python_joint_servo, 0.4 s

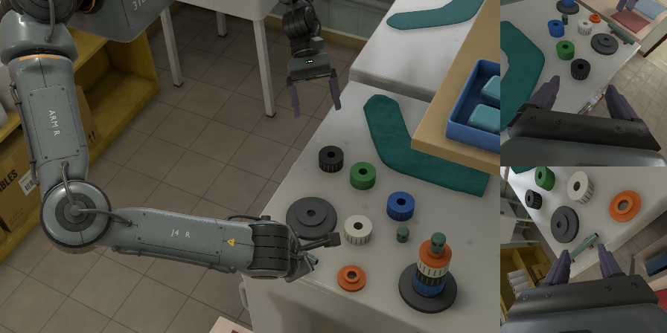R joints 47 45 -71 79 -63 10 -117, 445 -180 934, -12 58 -80, 75 -48 -46, 52. L joints -9 68 -54 119 4 -6 -147, 309 189 945, 51 -62 -60, -78 -62 -2, 86. Torso joints 597. Base. Camera 790 -787 1991, -38 54 -75, 87 49 -9
right.servo_j([0.827, 0.777, -1.244, 1.387, -1.092, 0.171, -2.042])
right.gripper.move(0.052)
left.servo_j([-0.151, 1.194, -0.944, 2.072, 0.065, -0.100, -2.568])
left.gripper.move(0.086)
torso.move(0.597)
base.move(0.000, 0.000, 0.000)

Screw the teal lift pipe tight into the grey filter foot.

right.servo_j([1.038, 0.568, -1.493, 1.274, -1.305, 0.115, -1.307])
right.gripper.move(0.040)
left.servo_j([-0.036, 0.901, -0.976, 1.994, -0.004, -0.272, -2.640])
torso.move(0.596)
